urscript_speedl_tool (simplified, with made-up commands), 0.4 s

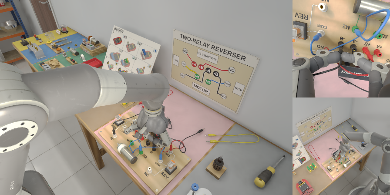R 8 636 455, 1 100 0, -80 0 60, 0, tips 0 -13 157, 30 119 162, 0 9 159, -30 120 161. Base. Camera 1553, -2 66 75, 100 3 0

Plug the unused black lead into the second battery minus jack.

speedl(in_tool([0.000, 0.001, 0.014, 0.00, 0.00, 0.00]), a=5)
rq_move(255)
set_thumb([0.000, 0.000, 0.000])
set_index([0.000, 0.000, 0.000])
set_middle([0.000, 0.000, 0.000])
set_ring([0.000, 0.003, -0.002])
set_base([0.000, 0.000, 0.000])
